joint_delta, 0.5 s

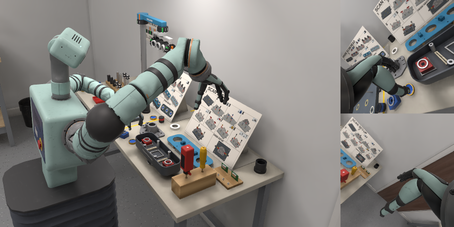R joints 30 129 2 97 150 -89 42, 391 -403 1323, 0 1 -100, 100 0 0, 81, tips 13 -10 103, 18 89 104, 3 90 105. L joints 47 68 -55 137 68 -108 125, 409 228 927, 0 -1 -100, -97 -26 0, 55, tips 13 -6 104, 18 -73 105, 3 -73 105. Torso joints 271. Base. Camera -163 -1120 1746, 44 77 -46, 87 -49 1

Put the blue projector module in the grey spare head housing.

R496501503499500501499500t500500500i500500500m500500500 L351698556475387768387501t500500500i500500500m500499500 B500500500
